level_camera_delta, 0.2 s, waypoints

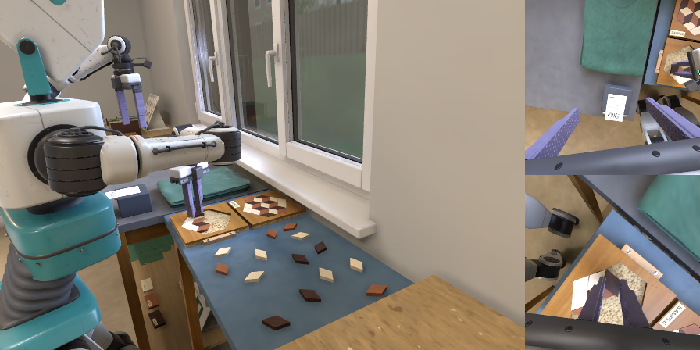R -254 467 1025, 0 100 0, 55 0 84, 28. L -473 189 1204, 0 100 0, 69 0 -72, 128. Base. Camera 505, -2 33 94, 100 6 0

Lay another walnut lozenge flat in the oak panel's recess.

R497506495500500500472 B500500500
